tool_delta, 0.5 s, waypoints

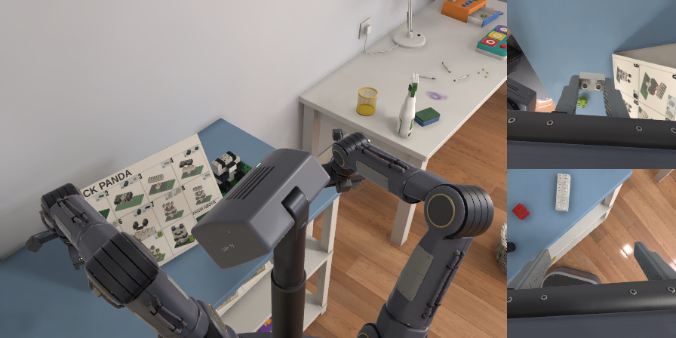R 180 973 964, -8 92 38, 98 0 21, 110. L -418 981 723, 0 100 0, -40 0 92, 30. Base. Camera 1193, -2 68 73, 100 3 0

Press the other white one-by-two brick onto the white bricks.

R500500500500500500500 L500500500500500500470 B549453522
